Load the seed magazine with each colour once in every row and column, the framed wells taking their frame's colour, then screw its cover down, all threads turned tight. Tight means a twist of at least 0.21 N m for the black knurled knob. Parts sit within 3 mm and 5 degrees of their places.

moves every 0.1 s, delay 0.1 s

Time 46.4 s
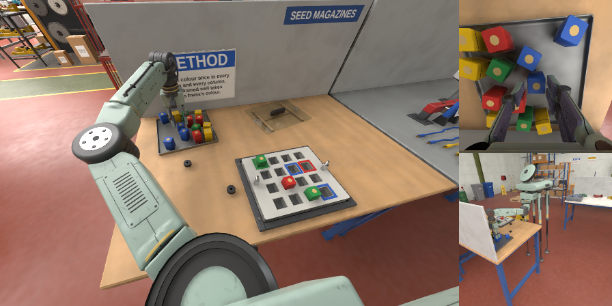C548 R443607398500600499403500474041e432564310

R500506500
R500502500
hold
hold
R500500500500500500485
hold
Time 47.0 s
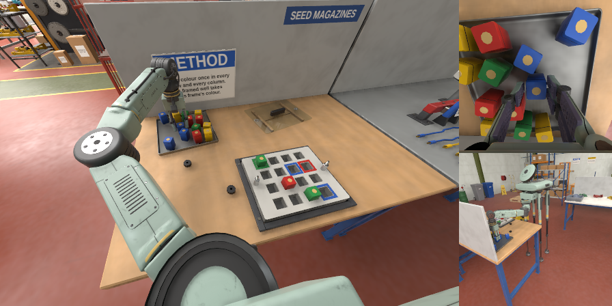C548 R442612398500600499403500474041e432566310

hold
hold
hold
hold
R500497500500500500492
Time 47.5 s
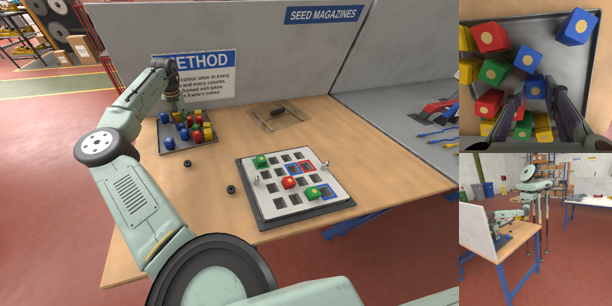C548 R442612398500600499403500474033e432566310

R500491500
R500479500
R500466500e507480501
R507462496
R519466488
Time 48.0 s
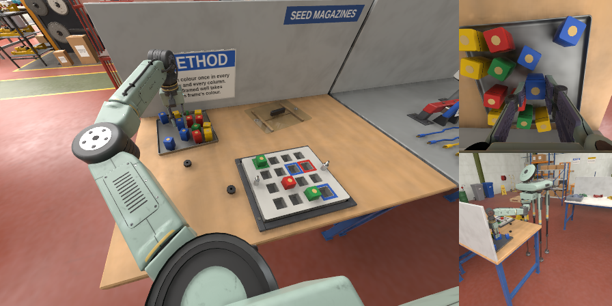C548 R442603398500600500403500474033e433561310

R531478481
R540490475e490494487
R546499472e490497487
R547501472e494491489
R548501472e497485489
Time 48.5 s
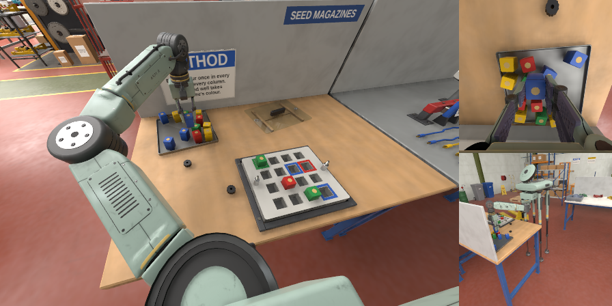C548 R459593387499600500403499474033e430555305

R548501471e499487493
R548501470e501493498
R548502471500501499500e503495501
R549501471
R547501472
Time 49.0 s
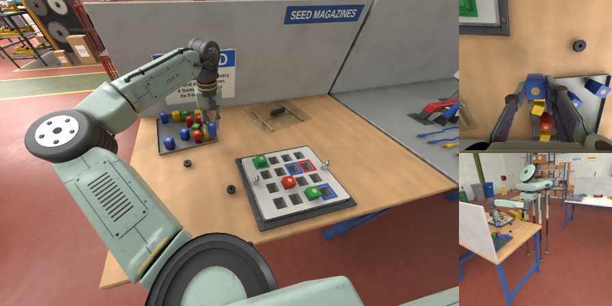C548 R482593373499600500403499474033e430549302

R547501472
R548501471
R549501470
R548501472499501500500
R548500472
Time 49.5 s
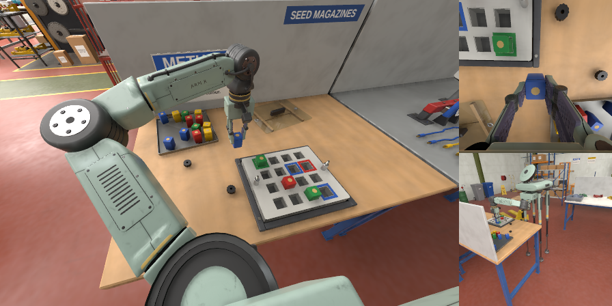C548 R510594356499600501403499475033e435547307

R547500472
R547501471
R548501471
R547501472e532498520
R547501471e535501521
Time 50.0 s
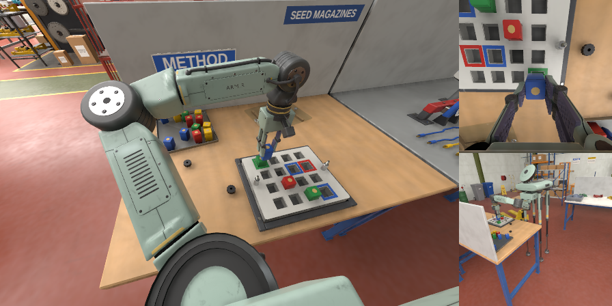C548 R533594342499600500403499476033e449543316

R547501472e538509524
R547500472e541507522
R548501471e544499517
R547501471500501499500e546495512
R545501473e547507514
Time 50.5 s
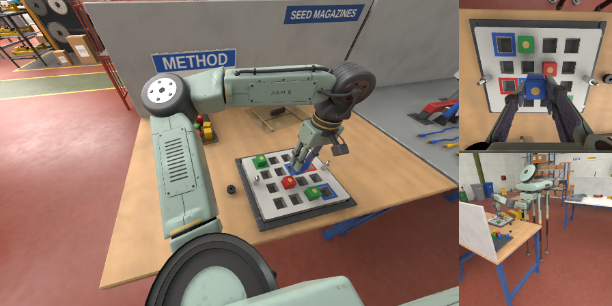C548 R561595325499600500403499476033e471544327

R542500476e545509511
R534500480
R523500486
R512500492
hold
